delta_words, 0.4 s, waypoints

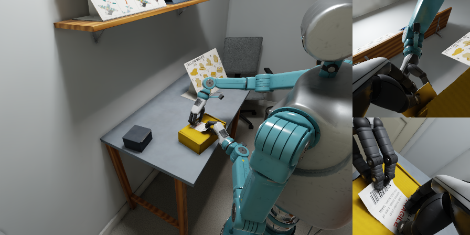R 84 647 818, -1 100 0, -71 0 -70, 26, tips 16 26 124, 21 66 125, 4 67 125. L 140 638 759, -49 45 75, 25 89 -38, 0, tips 15 -42 124, 21 -54 125, 5 -52 125. Base. Camera 734, -3 60 80, 100 5 0

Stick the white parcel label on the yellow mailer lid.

R right 1 down 11 tipaway 0 close 5t500505500i500498500m500499500 L left 2 up 4 away 3 tipaway 0t500500500i500500500m500501500 B500500500
